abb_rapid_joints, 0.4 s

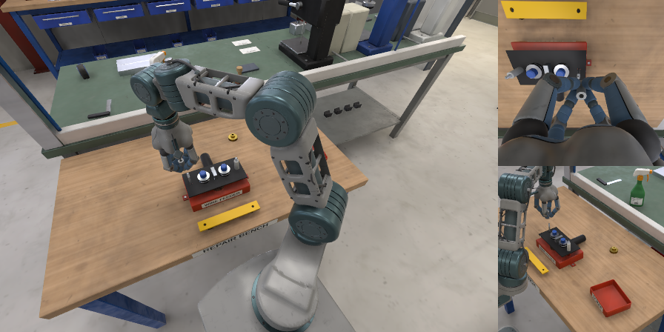R joints 56 -90 19 84 0 77 -6, 491 90 177, 1 0 -100, 77 64 0, 12, tips 0 -15 157, 15 0 157, 0 16 157, -15 0 157. Torso joints 560. Base. Camera 7 125 688, 57 -31 -76, -48 -88 0
MoveAbsJ [56.0,-90.0,19.1,83.9,0.4,76.7,-6.3], vmax, fine, tool0;
g_MoveTo 11.6;
Set_thumb [0.0,-15.1,157.0];
Set_index [15.5,0.0,157.4];
Set_middle [0.0,15.6,157.1];
Set_ring [-15.1,0.0,156.9];
Set_torso [560.0];
Set_base [0.0,0.0,0.0];

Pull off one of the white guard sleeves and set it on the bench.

MoveAbsJ [48.2,-87.6,22.2,78.7,0.7,79.1,-1.2], vmax, fine, tool0;
g_MoveTo 0.0;
Set_thumb [0.0,-6.7,153.0];
Set_index [1.0,0.0,149.9];
Set_middle [0.0,1.1,149.6];
Set_ring [-1.2,0.0,150.0];
Set_base [0.1,0.0,0.0];
